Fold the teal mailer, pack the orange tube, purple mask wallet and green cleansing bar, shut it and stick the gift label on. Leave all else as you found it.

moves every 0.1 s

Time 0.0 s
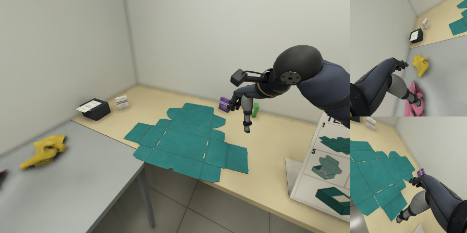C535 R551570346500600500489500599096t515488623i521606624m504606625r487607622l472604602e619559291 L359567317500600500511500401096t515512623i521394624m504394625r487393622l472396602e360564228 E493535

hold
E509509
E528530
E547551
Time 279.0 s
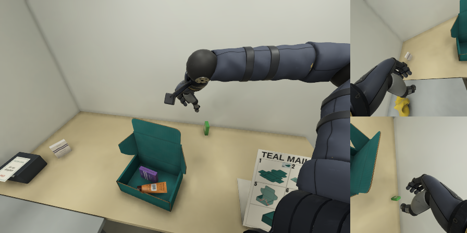C538 R516577366535591523439504579043t515518625i521577626m504576625r487577622l472579609e591526320 L388588289499600504527504404031t515476625i521430625m504430625r487429621l473427609e366559189 E472538

R528522551499481502500e534542491
R527527549499481502500e526539492
R527531546499482502500e518530493
R526536543500482502500e511521495
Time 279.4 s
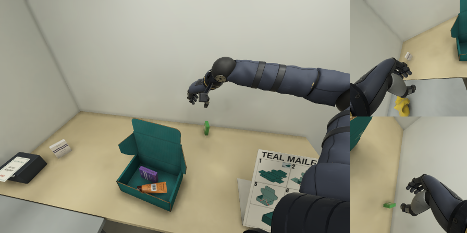C538 R528589386525592530419503559043t515518625i521577626m504576625r487577622l472579609e603541317 L388588288499600504527504404031t515476625i521430625m504430625r487429621l473427609e366559189 E472538

R525540540500482502500e506517498
R525544537499483502500e501519503
R524547534499483502500
R524550530499483502500
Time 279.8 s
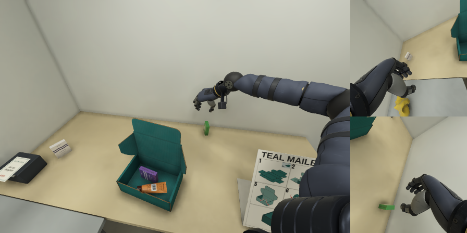C538 R538609402514593533407501537043t515518625i521577626m504576625r487577622l472579609e604549318 L388588288499600504527504404031t515476625i521430625m504430625r487429621l473427609e366559189 E472538

R523551527499483501500
R522552523500484501500
R520550518500485501500
R515541512500488501500
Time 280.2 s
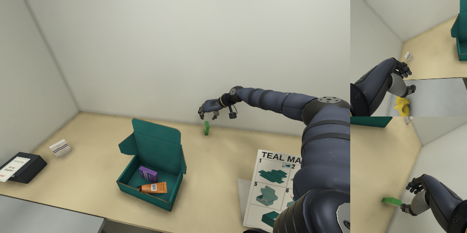C538 R547629410506594534402500517043t515518625i521577626m504576625r487577622l472579609e597558324 L388589288499600504527504404031t515476625i521430625m504430625r487429621l473427609e366559189 E472538

R510529508500492501500
R505515504
hold
R500499499
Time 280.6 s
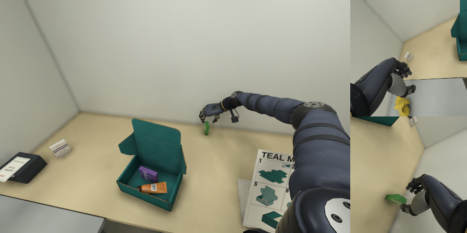C538 R549637413503594534401499510043t515518625i521577626m504576625r487577622l472579609e593564326 L388589288499600504527504404031t515476625i521430625m504430625r487429621l473427609e366559189 E472538

hold
R500500500500499500500
R500500500
R500504501500499500500
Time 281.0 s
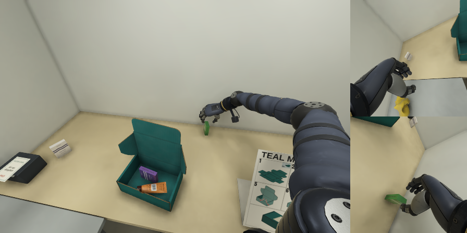C538 R549637413503594534400499509043t515518625i521577626m504576625r487577622l472579609e593564326 L388589288499600504527504404031t515476625i521430625m504430625r487429621l473427609e366559189 E472538

R501511502500497500500
R501520504500495500500
R501527505500494499500
R501527506500495499500t500504500i500497500m500499500r500496500l500496500
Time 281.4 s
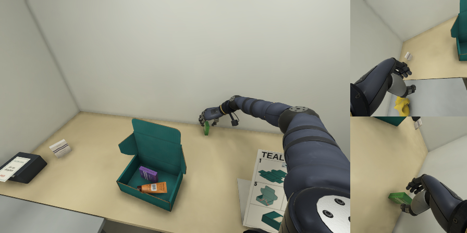C538 R550646414501594534400500502043t515518625i521576626m504576625r487577622l472579609e588569329 L388589288499600504527504404031t515476625i521430625m504430625r487429621l473427609e366559189 E472538

R500521507500497500500t500508499i500495499m500498499e481522506
R500513505t500503500i500498500m500499500e487518503
Rt500506499i500496499m500498500
R501500500t500499500i500499500m501500500
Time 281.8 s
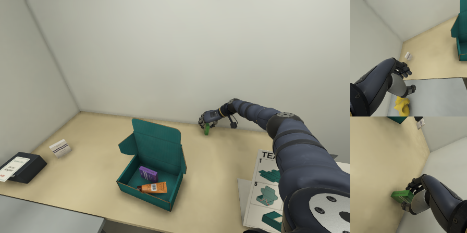C538 R550650416500594534400500500036t515523624i521573626m504574625r487573622l472575609e583576330 L388588288499600504527504404031t515476625i521430625m504430625r487429621l473427609e366559189 E472538

Rt500505499i500496499m500499499
R500500500t500502500i500496500m500495500r500494500l501494500
Rm500496500
Rt500502501i500497501m500496501r500494500l500494500
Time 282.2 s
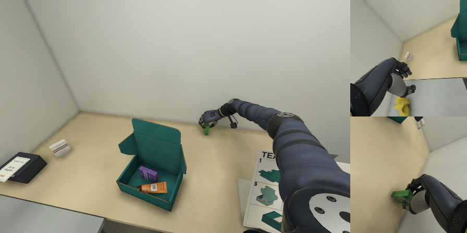C538 R550650416500594534400500501028t516526624i521568625m504570625r487568622l473570609e583576331 L388588288499600504527504404031t515476625i521430625m504430625r487429621l473427609e366559189 E472538

Ri500496500m500496500r500494500l500495500
Rt499503500i500495500m500495500r500494500l500495500
Rt499504500i500494500m500495500r500494500l500495500
Rt500505500i500495500m500495500r500494500l500496500
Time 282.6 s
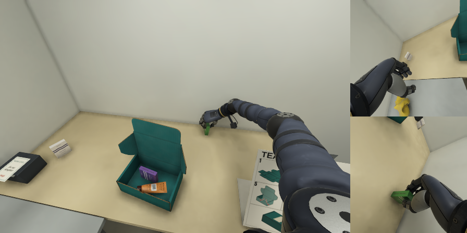C538 R550650416500594534400500501019t515529624i521563626m504565625r487561622l472564609e583576331 L388588288499600504527504404031t515476625i521430625m504430625r487429621l473427609e366559189 E472538

Rt500504500i500495500m500495500r500494500l500496500
Rt500499500i500500499m500495500r500499499l500496500
Rm500495500l500496500
Rm500495500l500496500
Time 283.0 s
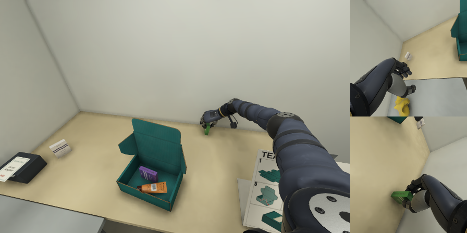C538 R550650416500594534400500501018t515527625i521562625m504560626r487559621l472559609e583576331 L388588289499600504527504404031t515476625i521430625m504430625r487429621l473427609e366559189 E472538

Rt500507499i500497500m500500499
Rt501512497i500495499m500500499
Rt501516496i500493499m500499499r500499500
Rt501513496m500496498
